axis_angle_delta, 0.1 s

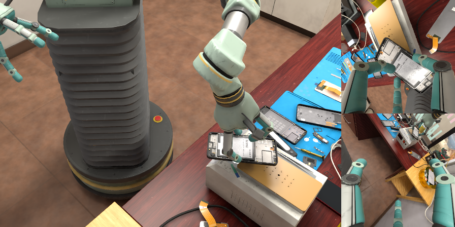R 418 -79 312, 28 73 -62, 96 -27 11, 142, tips 0 -82 147, 71 41 147, -71 41 147. L 629 416 203, 5 36 -93, 78 -60 -19, 52, tips 0 44 147, 13 -8 127, -36 -23 145. Camera 1109 226 822, -68 2 -73, 3 100 0

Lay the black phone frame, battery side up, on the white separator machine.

right position: 0.0 0.0 0.0; rotation: -0.85 -0.06 -0.53 0.1
left position: 1.5 2.6 0.0; rotation: 0.00 -0.04 -1.00 11.5; gripper: 3.6; thumb: 0.0 -1.7 -0.4; index: 0.0 0.0 0.0; middle: 1.3 1.8 -0.6
